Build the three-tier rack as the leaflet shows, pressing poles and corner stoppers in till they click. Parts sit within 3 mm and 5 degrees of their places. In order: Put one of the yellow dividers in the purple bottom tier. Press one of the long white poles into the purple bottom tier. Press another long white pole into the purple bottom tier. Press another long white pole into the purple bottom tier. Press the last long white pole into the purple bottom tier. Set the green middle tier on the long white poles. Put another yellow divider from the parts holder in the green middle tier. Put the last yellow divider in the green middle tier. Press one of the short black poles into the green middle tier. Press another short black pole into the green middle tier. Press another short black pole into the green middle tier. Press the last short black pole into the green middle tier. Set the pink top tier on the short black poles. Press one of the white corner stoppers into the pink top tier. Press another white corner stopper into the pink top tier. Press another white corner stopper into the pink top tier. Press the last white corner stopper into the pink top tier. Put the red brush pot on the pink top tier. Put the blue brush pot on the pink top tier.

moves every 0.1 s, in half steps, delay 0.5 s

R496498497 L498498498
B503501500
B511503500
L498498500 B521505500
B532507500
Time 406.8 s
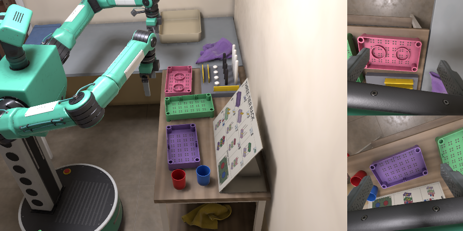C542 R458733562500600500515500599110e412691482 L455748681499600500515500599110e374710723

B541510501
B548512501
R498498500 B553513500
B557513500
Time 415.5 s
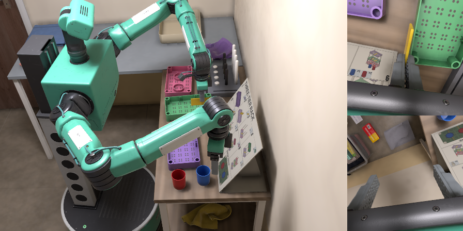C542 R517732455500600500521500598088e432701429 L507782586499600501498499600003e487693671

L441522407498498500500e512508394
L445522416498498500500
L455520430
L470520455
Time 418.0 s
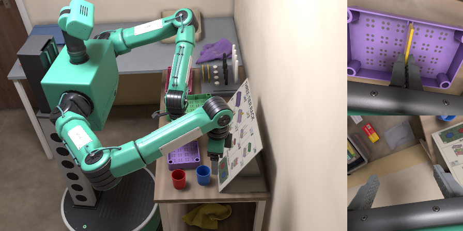C542 R517733455500600500521500598088e432701429 L482796546500600500495500600003e495698628

L498500500
L498500500500500502500
L498500498
L498500498500500502500
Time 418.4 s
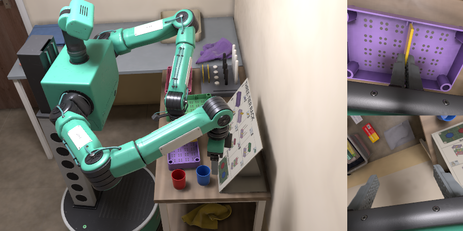C542 R517732455500600500521500598088e432701429 L482797546500600500495500600003e495698628

hold
hold
hold
hold
L497502504
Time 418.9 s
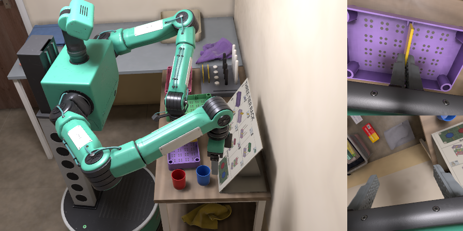C542 R517733455500600500521500598088e432701429 L482797546500600500495500600003e495699628

L497500506
hold
hold
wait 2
L498500502500498502500
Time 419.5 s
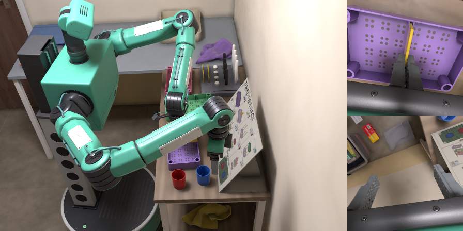C542 R517733455500600500521500598088e432701429 L482797546500600500495500600003e495699628

L498500502500496502500
L498500502500496502500
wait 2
L497502504500502502500
L497502504500504502500
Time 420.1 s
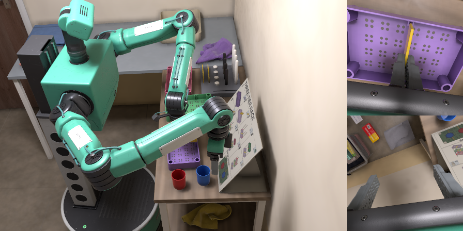C542 R517733455500600500521500598088e432701429 L482797546500600500494500600003e495699628

L497500504502504502500
L498500502502504502500
L498500502500504502500
hold
hold
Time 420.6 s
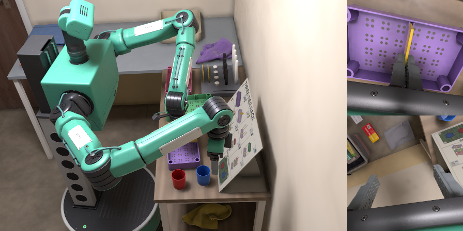C542 R517732455500600500521500598088e432701429 L482797546500600500494500600003e495699628

L498502502
L498502502500498502500
L498500502500496502500
L498500502
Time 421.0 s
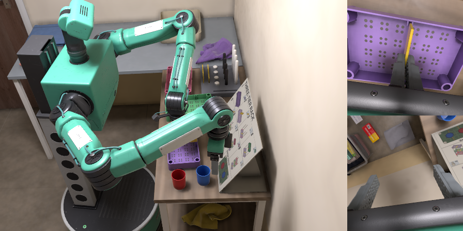C542 R517733455500600500521500598088e432701429 L482797546500600501496499600003e495699628

hold
hold
hold
L497500504
L497500506
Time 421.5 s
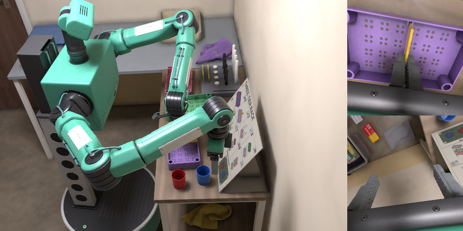C542 R517733455500600500521500598088e432701429 L482797546500600500495500600003e496699628

L497500507500502500500
hold
L500500502500500500500
L500500500500498500500
L500500498
L498500498500498500500
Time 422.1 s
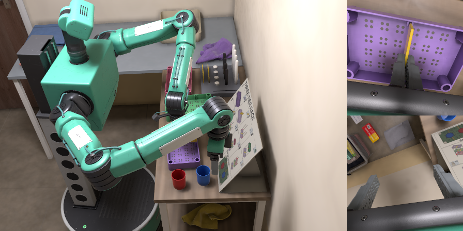C542 R517733455500600500521500598088e432701429 L482797546499600500495500600003e496699629

L498500498
L498500498500498498500
L498500498498498500500
hold
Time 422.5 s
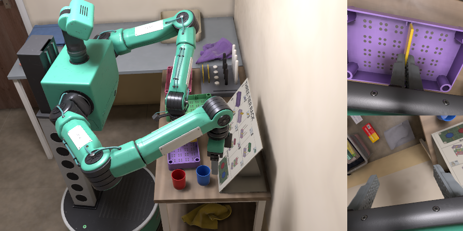C542 R517732455500600500521500598088e432701429 L482797546499600500495499600003e496699628

L498500500
L498502500500502500500
L498500502500504500500
L497500506
